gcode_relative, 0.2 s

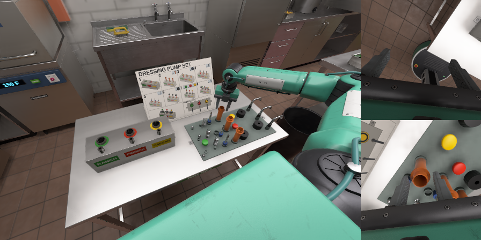R 530 -503 106, 1 0 -100, -72 -69 -1, 44. L 449 391 276, 0 0 -100, 26 -97 0, 110. Base. Head -27 48. Camera 124 -36 650, 59 -30 -75, -46 -89 0

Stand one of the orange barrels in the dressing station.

T1 G91 G1 X-0.1 Y0.1 Z-2.2
